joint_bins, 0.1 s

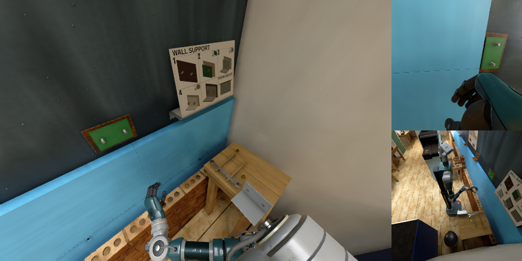R joints 1 17 -55 95 -87 -69 50, 476 -62 902, 69 -65 -32, 69 47 56, 30, tips 15 25 124, 21 69 125, 4 70 125, -13 72 122, -27 76 110. Torso joints 810. Base. Head -32 40. Camera 124 -47 1541, 65 -40 -64, -53 -85 0

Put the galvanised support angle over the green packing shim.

125 127 134 125 136 124 108 70 128 128 128 128 128 128 128 128 128 128 128 128 128 128 128 128 128 128 128 128 128
